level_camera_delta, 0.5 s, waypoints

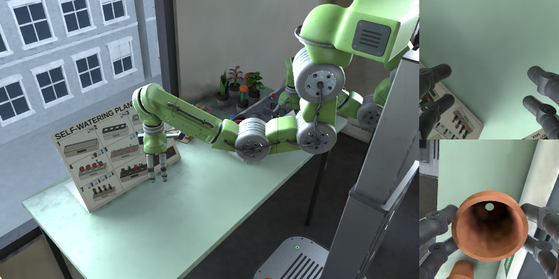R 312 809 1148, -1 100 0, -86 -1 51, 61, tips 19 -38 146, 18 39 146, -18 40 146, -18 -38 146. L -164 745 817, 0 100 0, 11 0 -99, 78, tips 18 47 146, 18 -47 147, -18 -47 147, -18 47 147. Base. Camera 1744, 0 61 79, 100 0 0

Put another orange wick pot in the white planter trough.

R442439567500517499485t499530491i500457485m500456485r500543485 L500500500500500500501i500500500m500500500r500500500 B500500500
